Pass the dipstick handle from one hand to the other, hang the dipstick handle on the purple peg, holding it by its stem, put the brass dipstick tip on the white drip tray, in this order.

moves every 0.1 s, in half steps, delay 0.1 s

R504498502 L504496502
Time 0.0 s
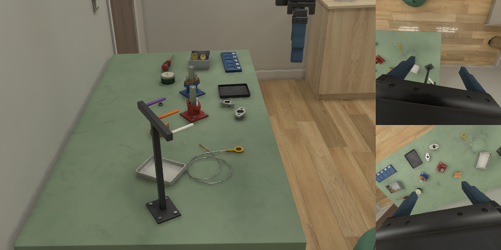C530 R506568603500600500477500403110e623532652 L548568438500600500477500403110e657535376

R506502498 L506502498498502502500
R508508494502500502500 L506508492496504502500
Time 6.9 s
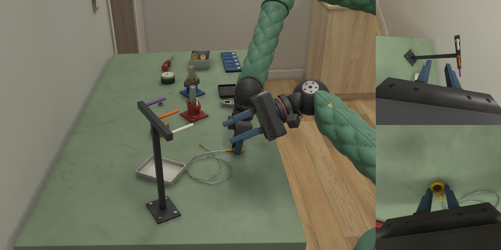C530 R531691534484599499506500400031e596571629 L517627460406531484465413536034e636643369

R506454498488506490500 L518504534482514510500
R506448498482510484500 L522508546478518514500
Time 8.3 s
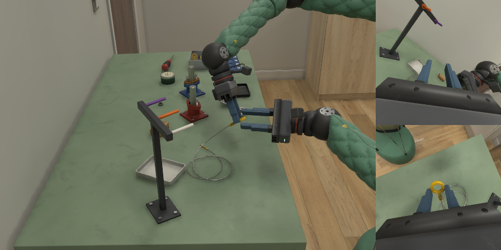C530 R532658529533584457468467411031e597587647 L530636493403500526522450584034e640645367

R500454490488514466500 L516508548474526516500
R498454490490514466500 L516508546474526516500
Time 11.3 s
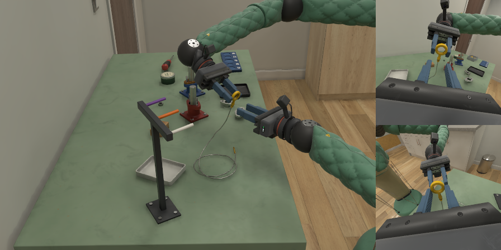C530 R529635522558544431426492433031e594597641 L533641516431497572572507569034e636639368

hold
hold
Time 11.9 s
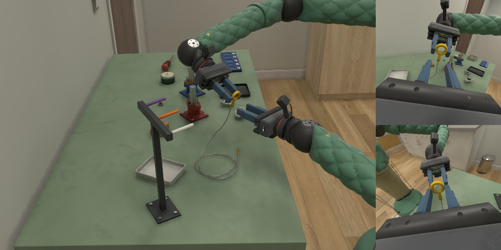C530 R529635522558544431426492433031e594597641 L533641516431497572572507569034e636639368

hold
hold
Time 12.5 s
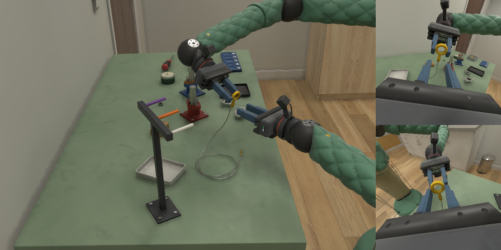C530 R529635522558544431426492433031e594597641 L533641516431497572572507569034e636639368

hold
hold
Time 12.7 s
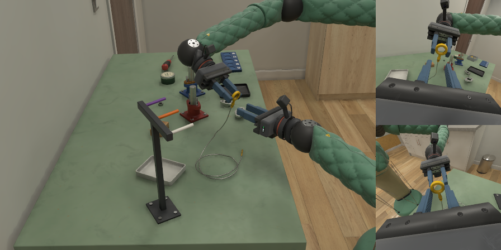C530 R529635522558544431426492433031e594597641 L533641516431497572572507569034e636639368

hold
hold
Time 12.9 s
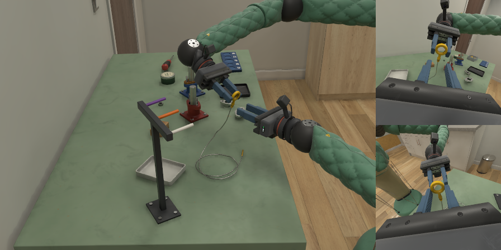C530 R529635522558544431426492433031e594597641 L533641516431497572572507569034e636639368

hold
hold
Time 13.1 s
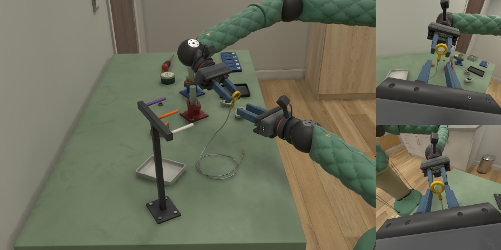C530 R529635522558544431426492433031e594597641 L533641516431497572572507569034e636639368

hold
hold
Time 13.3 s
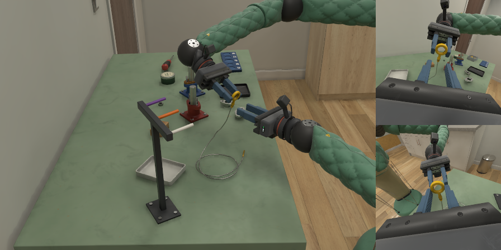C530 R529635522558544431426492433031e594597641 L533641516431497572572507569034e636639368

hold
hold
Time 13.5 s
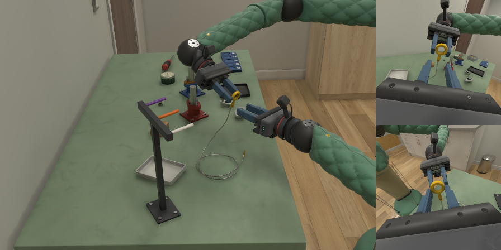C530 R529635522558544431426492433031e594597641 L533641516431497572572507569034e636639368

hold
L500496506
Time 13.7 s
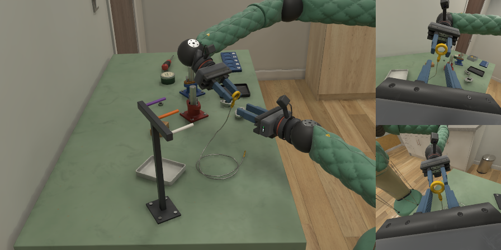C530 R529635522558544431426492433031e594597641 L533641516431497572572507569034e636639368

L496496512
L488498520502500502500
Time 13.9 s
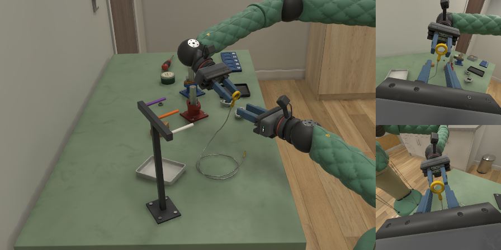C530 R529635522558544431426492433031e594597641 L533641516431497572572508569034e635639368

L482498524502502502500
L476496530502502502500
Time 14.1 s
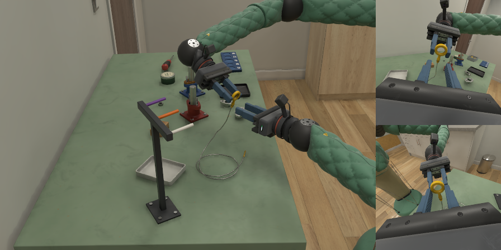C530 R529635522558544431426492433031e594597641 L532641518431497572572508569034e633641370

L474494530
L480496528502500502500
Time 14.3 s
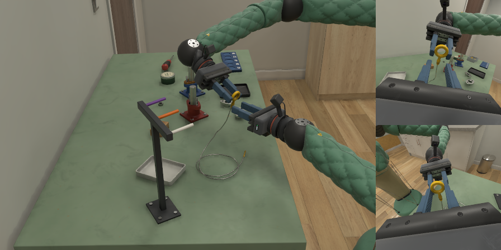C530 R529635522558544431426492433031e594597641 L529641521431496573572508569034e630643372

L486496520
L494494514
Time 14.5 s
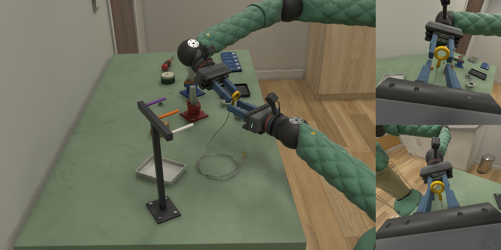C530 R529635522558544431426492433031e594597641 L526641523431495573572507569034e627645375

L496494508
hold
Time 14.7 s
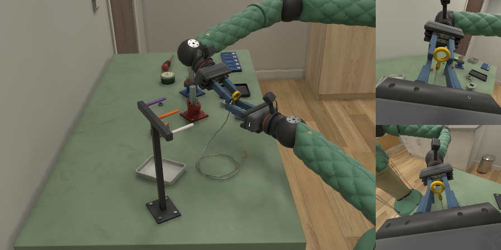C530 R529635522558544431426492433031e594597641 L525640525431494573572507569034e626646376

hold
L502498502500500500466
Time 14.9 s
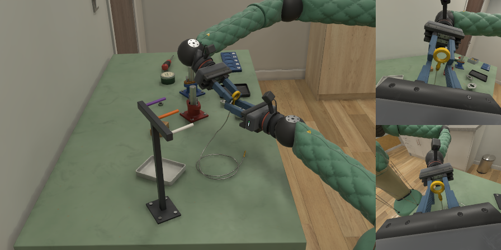C530 R529635522558544431426492433031e594597641 L525640525431494573572507569034e625647376

hold
hold
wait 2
